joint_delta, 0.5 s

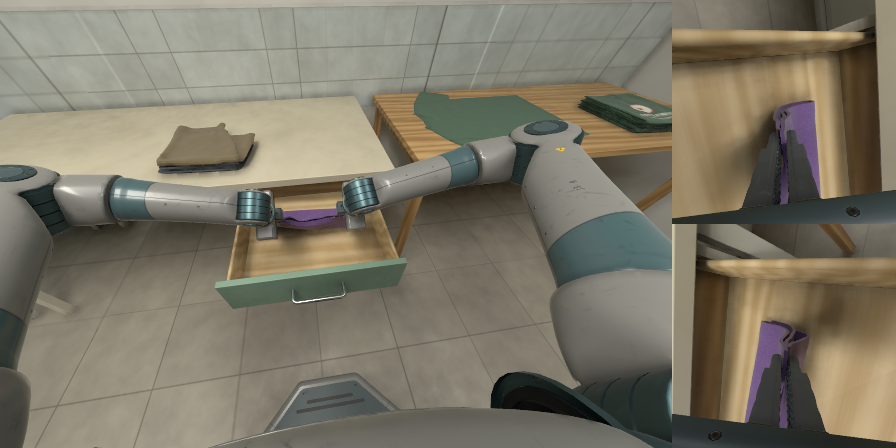R joints 89 32 -109 119 43 -76 8, 645 -119 767, 58 0 -82, -82 0 -58, 7. L joints 87 31 -108 116 41 -75 7, 656 119 753, 58 0 -81, 81 0 58, 8. Torso joints 581. Base. Head -8 48. Camera 134 -11 1304, 66 -9 -75, -14 -99 0

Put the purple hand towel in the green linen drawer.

R482501495507490500511499 L489499496508501494506497 B500500500
